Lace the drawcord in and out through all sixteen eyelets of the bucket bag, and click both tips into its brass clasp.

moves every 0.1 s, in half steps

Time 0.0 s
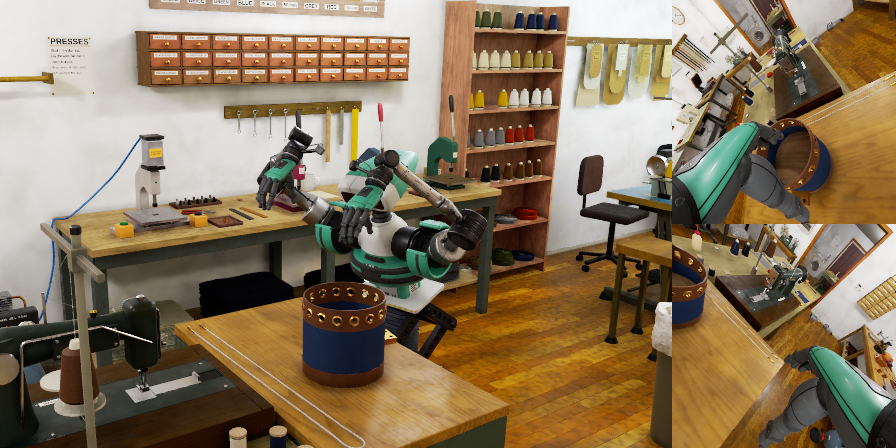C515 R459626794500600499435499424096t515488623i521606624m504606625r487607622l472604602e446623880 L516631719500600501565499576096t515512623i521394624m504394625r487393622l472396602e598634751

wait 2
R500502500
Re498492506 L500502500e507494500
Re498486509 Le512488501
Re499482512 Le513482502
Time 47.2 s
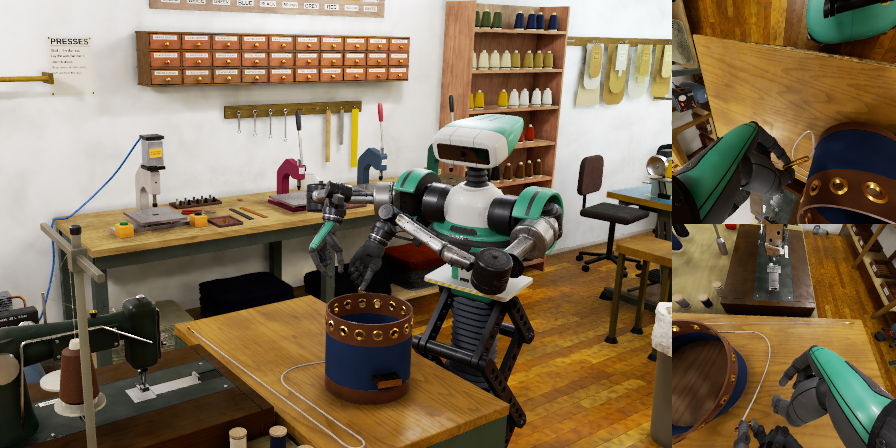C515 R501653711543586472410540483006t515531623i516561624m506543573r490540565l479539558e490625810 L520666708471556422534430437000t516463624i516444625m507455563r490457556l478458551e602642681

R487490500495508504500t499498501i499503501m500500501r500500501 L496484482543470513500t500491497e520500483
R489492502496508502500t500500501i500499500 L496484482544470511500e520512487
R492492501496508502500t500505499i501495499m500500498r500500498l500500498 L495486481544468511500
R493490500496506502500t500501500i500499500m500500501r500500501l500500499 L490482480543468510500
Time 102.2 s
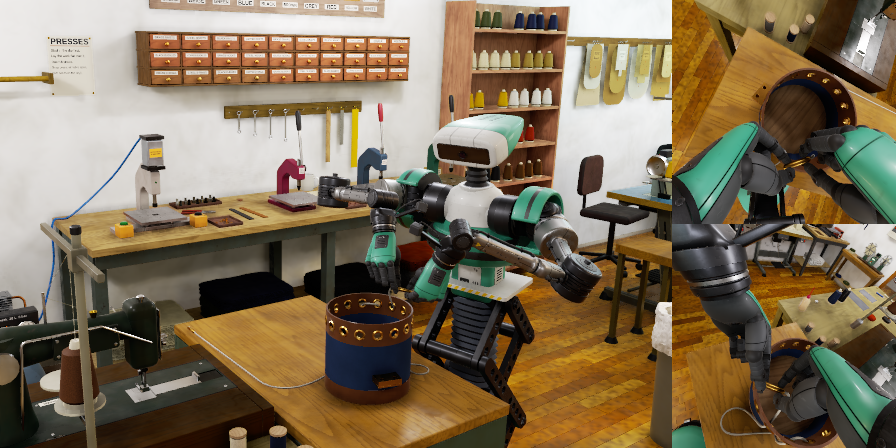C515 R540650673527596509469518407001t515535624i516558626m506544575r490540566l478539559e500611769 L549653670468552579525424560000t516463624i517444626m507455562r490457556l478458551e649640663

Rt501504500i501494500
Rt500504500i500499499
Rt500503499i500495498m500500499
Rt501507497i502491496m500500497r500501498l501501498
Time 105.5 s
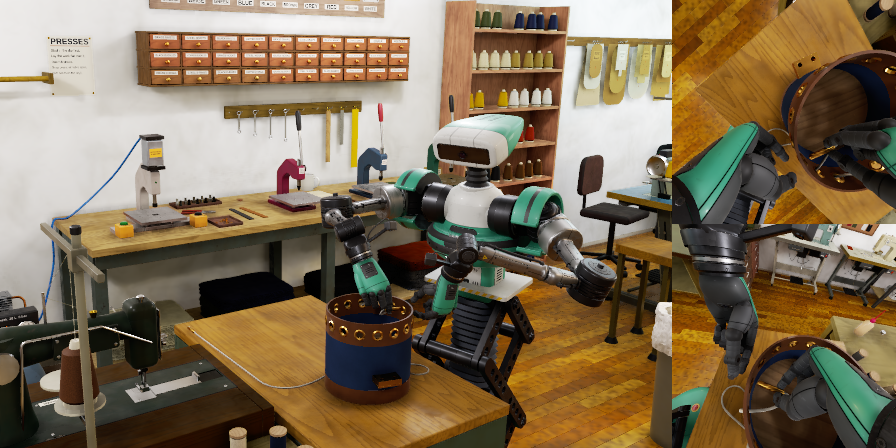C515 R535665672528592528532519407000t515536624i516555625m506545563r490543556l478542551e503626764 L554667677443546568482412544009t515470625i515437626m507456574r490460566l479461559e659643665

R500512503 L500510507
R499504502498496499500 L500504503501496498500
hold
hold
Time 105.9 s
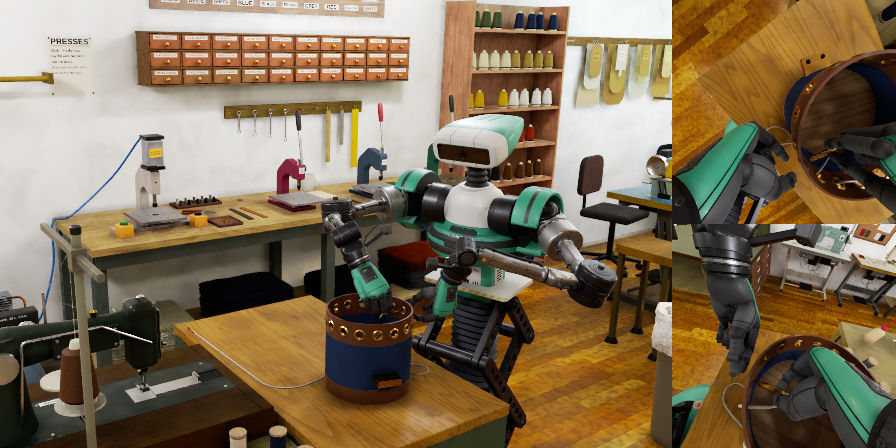C515 R535667673528592529538517409000t515536624i516555625m506545563r490543556l478542551e503628763 L554668678440546565478412542009t515470625i515437626m507456574r490460566l479461559e660644665

hold
hold
R510498503500496503500 L499498502500502503500
R518500506500492503500 L493498502
R526500509 L493500502
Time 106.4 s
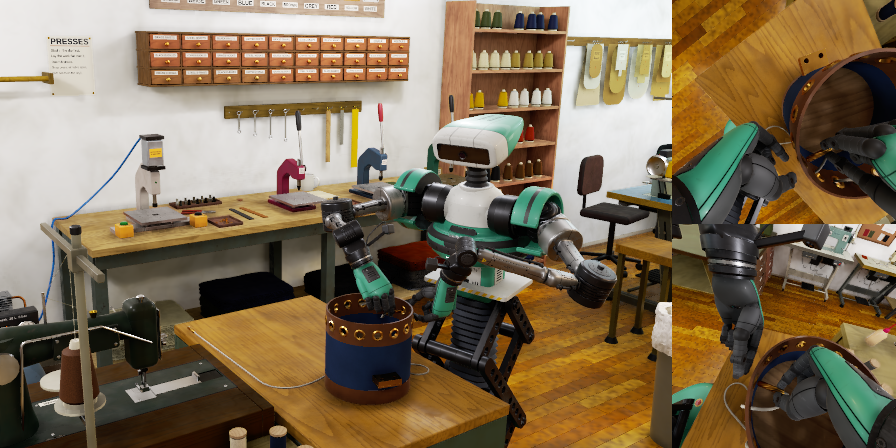C515 R536666673526592530539518410000t515536624i516555625m506545563r490543556l478542551e503627763 L554668678440545566480411542009t515470625i515437626m507456574r490460566l479461559e659644665

R530500513 L490502503
R529498515 L490502503
R525498514 L490502503
R517498508
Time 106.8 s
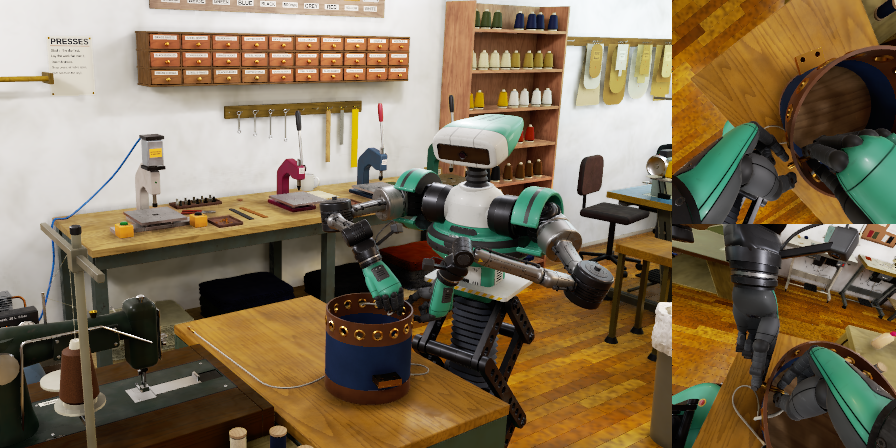C515 R542667676525592530541518410000t515536624i516555625m506545563r490543556l478542551e502628764 L552669679440545566480411542009t515470625i515437626m507456574r490460566l479461559e657645665

hold
hold
R500500500
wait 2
Ri501491497
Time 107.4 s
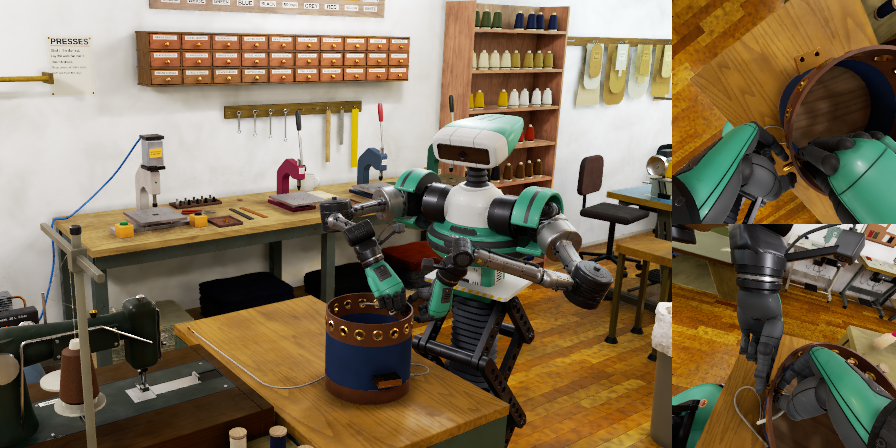C515 R543667676526592530541518410000t515536624i516555625m506545563r490543556l478542551e502628764 L551669679440545566480411542009t515470625i515437626m507456574r490460566l479461559e657645665

hold
hold
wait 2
Lt500495500i501506500
hold
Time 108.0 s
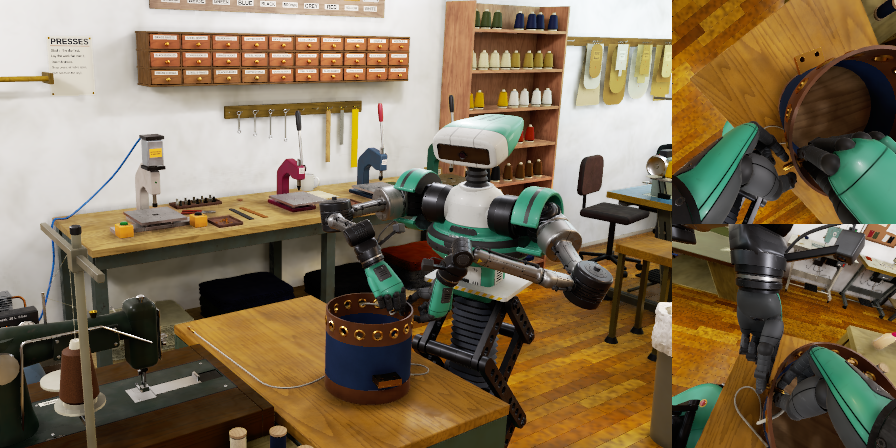C515 R543667676526592530541518410000t515537624i516556626m506545563r490543556l478542551e502628764 L551669679440545566480411542008t515469625i515438626m507456574r490460566l479461559e657645665

L499500502t500495500i501507500
Lt500495500i501507500
Lt500495500i501507500
Lt500498499i501504498
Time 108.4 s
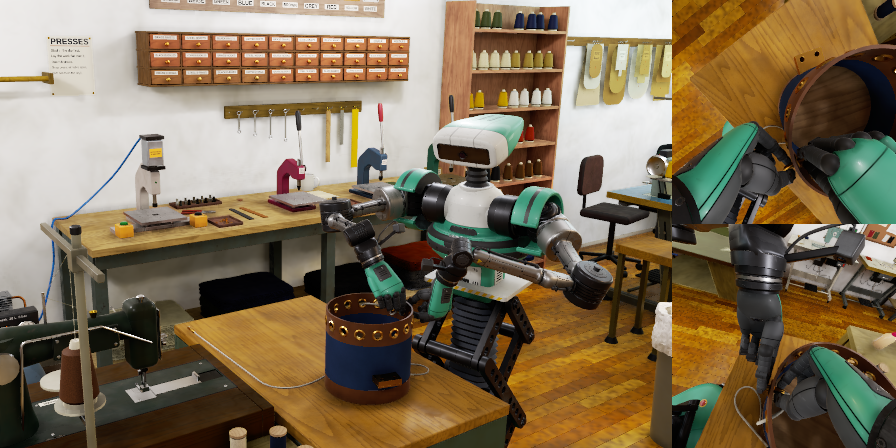C515 R543667676526592530541518410000t514537624i516556626m506545563r490543556l478542551e502628764 L551669679440545566480411542000t515465625i516444627m507456574r490460566l479461559e657645665

Lt500494498i501508497m500500499
Lt501489496i502512495m500500497r500500497l500500497
Lt501487495i502513495l501500497
Lm500500497
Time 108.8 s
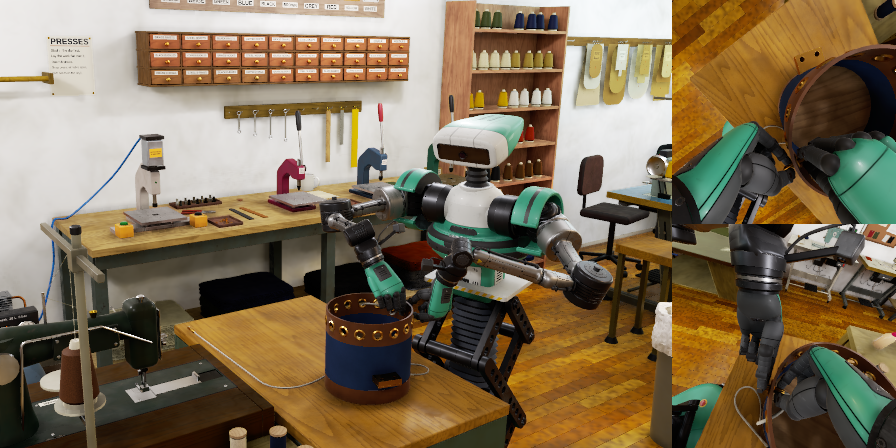C515 R543667676526592530541518410000t514537624i516556626m506545563r490543556l478542551e502628764 L551669679440545566480411542000t516464624i517445626m507456572r491460563l479461557e657645665

Li502513495m500500497r500500497l501499498
Lt501488496m500500497l500500498
Lm500500497r499500497l500500498
Lm500500497r499500497l500500498
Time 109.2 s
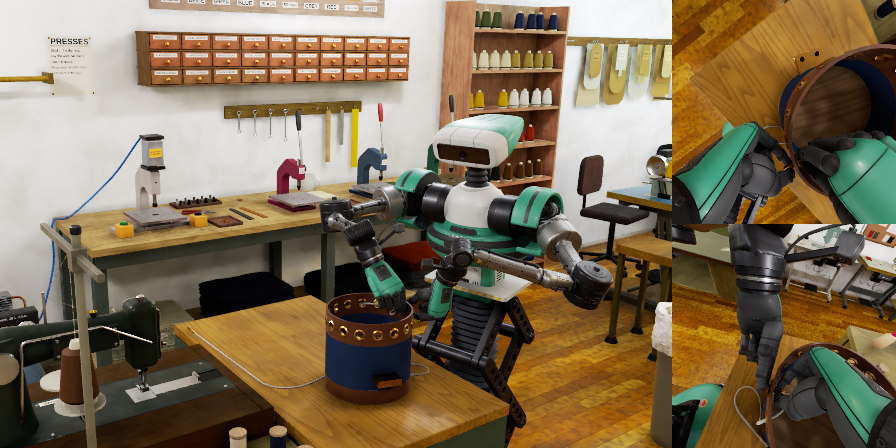C515 R543667676526592530541518410000t514537624i516556626m506545563r490543556l478542551e502628764 L551669679440545566480411542000t516464624i517445626m507456568r490460561l479460555e657645665

hold
Lm500500497r500499497l500499498
hold
hold
Rt502506498i501494498 Lm500499498r500499499l500499499
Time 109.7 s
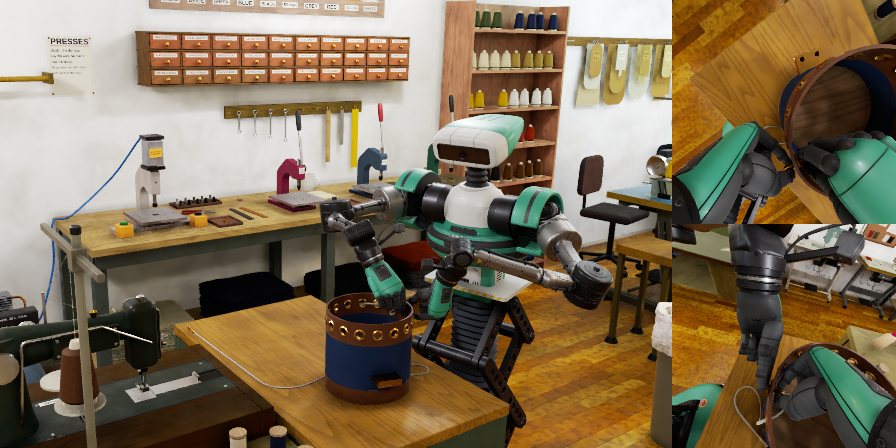C515 R543667676526592530541518410000t514537624i516556626m506545563r490543556l478542551e502628764 L551669679440545566480411542000t516464624i517445626m507456564r490459557l478459552e657645665

Rt500501500i500499500
Rt500499500i500501500
Rt500499500i500502500 Lr500499499
Rt500498500i500502500
